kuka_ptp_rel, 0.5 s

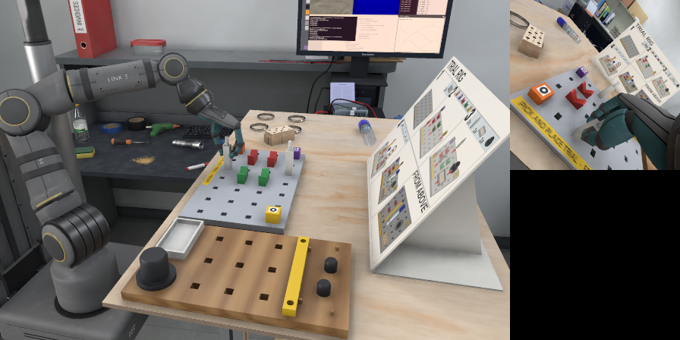R joints 17 -34 49 107 6 63 31, 316 236 58, 2 -1 -100, 100 2 2, 11, tips 14 27 104, 18 50 105, 4 50 105. Torso joints 509. Base. Camera 576 -590 438, -21 87 -44, 97 23 -1

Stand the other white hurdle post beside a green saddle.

PTP_REL {A1 -7.59, A2 4.31, A3 -3.00, A4 -0.10, A5 -7.17, A6 -0.10, A7 5.68}
GRIP(0.0)
